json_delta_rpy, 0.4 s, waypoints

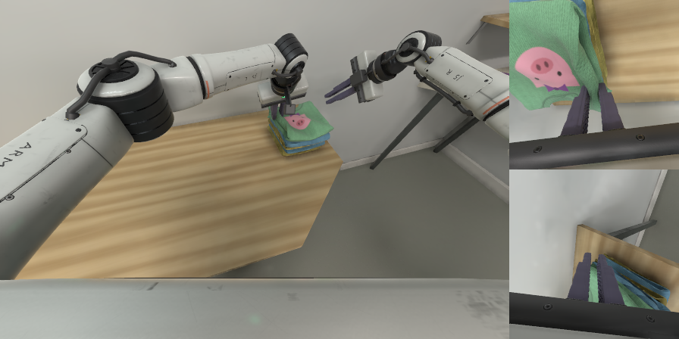R 722 -278 914, 53 34 -78, -75 -23 -61, 12. L 659 -82 890, 47 -4 -88, -21 96 -16, 17. Base. Head 0 54. Camera 143 0 1265, 59 0 -81, 0 -100 0

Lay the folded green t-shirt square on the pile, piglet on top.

{"right": {"position": {"x": 0.0, "y": 0.1, "z": 0.1}}, "left": {"position": {"x": -0.7, "y": 2.5, "z": 0.1}, "grip": 0.08}, "base": {"forward": -0.1, "left": 0.0, "turn_left": 0.0}, "head": {"pan": 0.1, "tilt": 0.0}}
